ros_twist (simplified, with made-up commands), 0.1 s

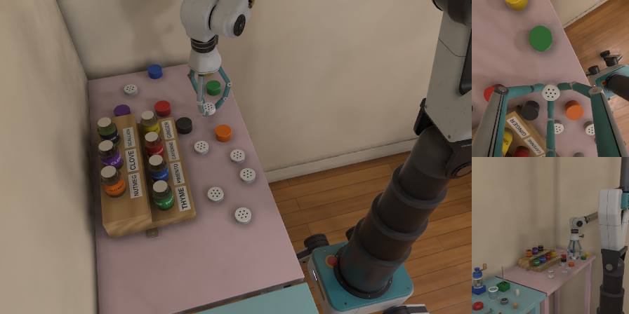R 432 -392 37, 0 0 -100, -53 85 0, 33, tips 0 -21 198, 19 12 198, -20 13 199. Base. Camera 528 386 796, -14 -60 -79, -97 22 0

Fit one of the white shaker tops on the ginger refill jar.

twist: {linear: {x: 0.161, y: 0.054, z: 0.118}, angular: {x: 0.03, y: 0.07, z: 0.00}}
gripper: {position: 0.018}
thumb: {thumb_x: 0.000, thumb_y: 0.000, thumb_z: 0.000}
index: {index_x: 0.000, index_y: 0.000, index_z: 0.000}
middle: {middle_x: 0.000, middle_y: 0.000, middle_z: 0.000}
cmd_vel: {linear: {x: 0.000, y: 0.000}, angular: {z: 0.00}}
